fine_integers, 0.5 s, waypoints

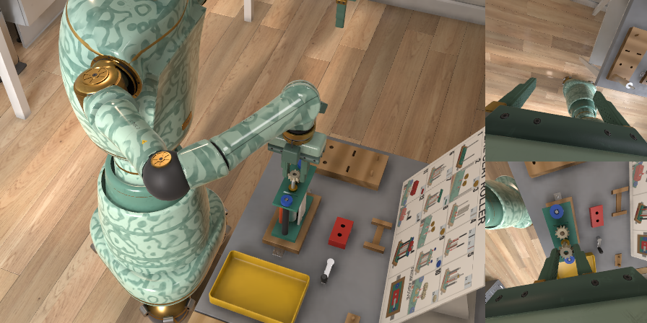R 522 -205 193, 0 -2 -100, 100 -2 0, 28. L 489 296 270, 0 0 -100, 0 -100 0, 110. Base. Camera 769 -1088 1280, -25 61 -75, 93 37 -2
52190,-20464,19295,22280,21944,-162,2841,48894,29579,27027,31379,4,29,11000,0,0,0

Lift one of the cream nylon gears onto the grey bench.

58041,-16818,17441,22272,21960,-175,1957,48924,29576,27005,31377,3,25,11000,1,4,0
